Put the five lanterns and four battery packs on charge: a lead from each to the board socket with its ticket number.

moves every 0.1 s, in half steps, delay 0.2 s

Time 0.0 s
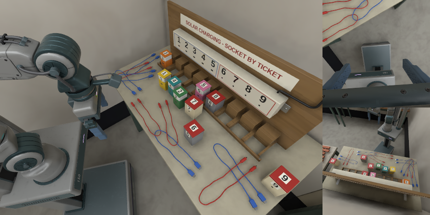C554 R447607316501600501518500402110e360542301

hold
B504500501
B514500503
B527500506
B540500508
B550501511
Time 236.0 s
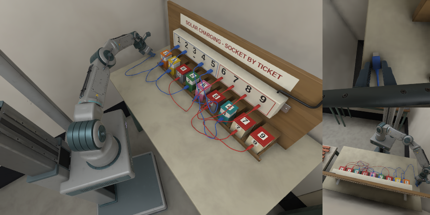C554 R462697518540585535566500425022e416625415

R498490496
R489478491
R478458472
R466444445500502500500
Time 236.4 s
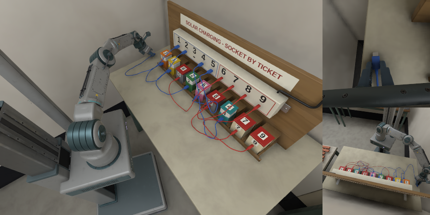C554 R462695518540585535566500425016e415624415

R459434422500504500500
R455436410500506500500e421390445
R459438403e428398438
R467438399498506499500
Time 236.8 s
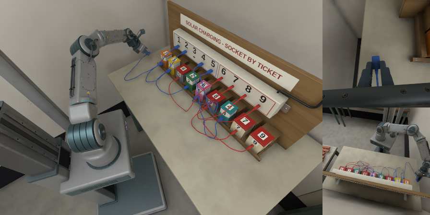C554 R454684505540584536565501424016e404605409

R488436395498506499500
R511438396499506502500
R535444399499506502500
R556448403498506499500
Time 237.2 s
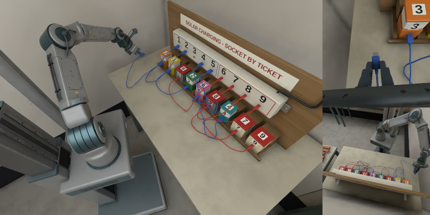C554 R449670484542584534562501422016e391583395

R564450406498508499500
R566450407
R569452409500506500500
R573456411500506500500
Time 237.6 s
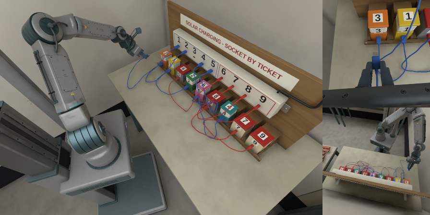C554 R458661466543584532559501419016e394567381

R580462418498506499500
R591470430498504499500
R603482445
R609494458
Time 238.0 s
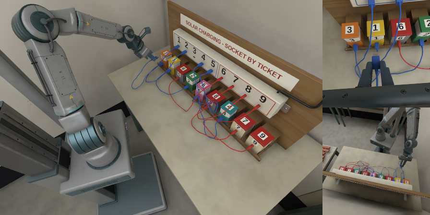C554 R476650445545584530556501417016e402556369

R613500467
R614502473
R608504478
R593504488
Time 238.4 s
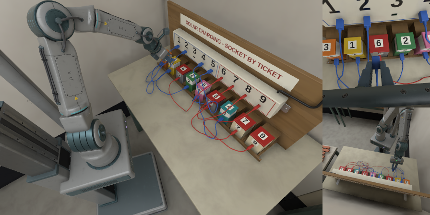C554 R500649436545584530555500417016e417554366

R570502502
R546502510
R525502513
R511500509
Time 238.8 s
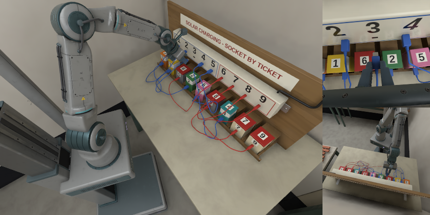C554 R518650434545584530555500417016e431556368

R505500503
hold
hold
hold
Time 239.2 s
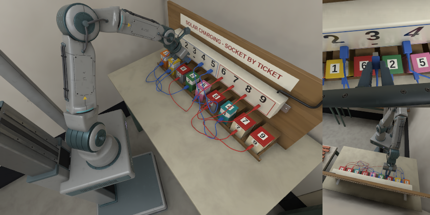C554 R520650436545584530555500417016e434558370

hold
hold
hold
hold
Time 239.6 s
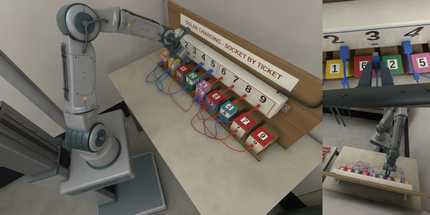C554 R520650436545584530555500417016e434558370

hold
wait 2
R505500503
R510500506
R515500510
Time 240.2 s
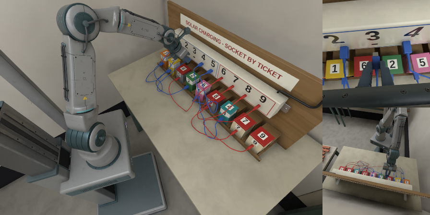C554 R520650436545584530555500417016e434558370

R515500510
R515500510e507512516
R515502510
R514500511
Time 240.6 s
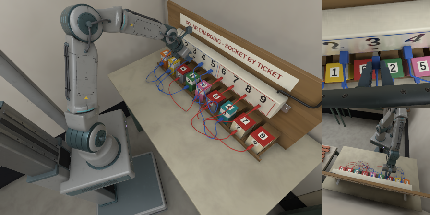C554 R523650438545584530555500417016e436559372

R515502510
R517502511
R519504512
R517504511
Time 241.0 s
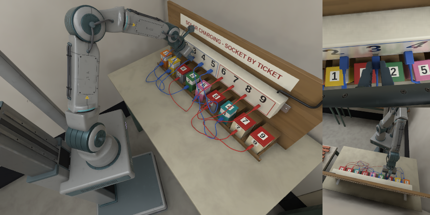C554 R525650439544585530555500417016e437561374

hold
hold
R504502505
R497500501
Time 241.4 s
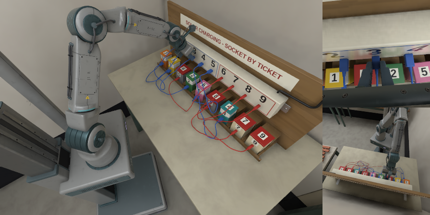C554 R526650440544585529555500417016e438562375

hold
R500500500500502500511
hold
hold
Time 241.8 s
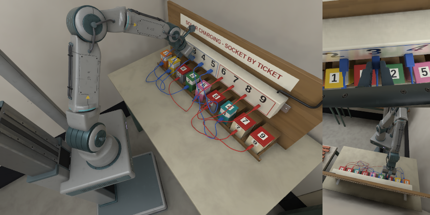C554 R526650440545584530555500417016e437562374

hold
R498496499
R497484498
R493470493
R472458480
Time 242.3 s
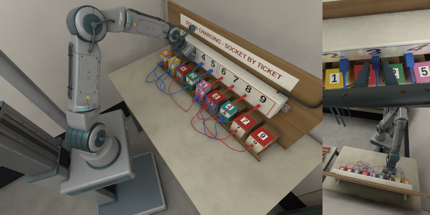C554 R526650440545584529555500416027e437562375

R448456462
R428460442498500503500
R418470427495500508533
R414476420493500512500
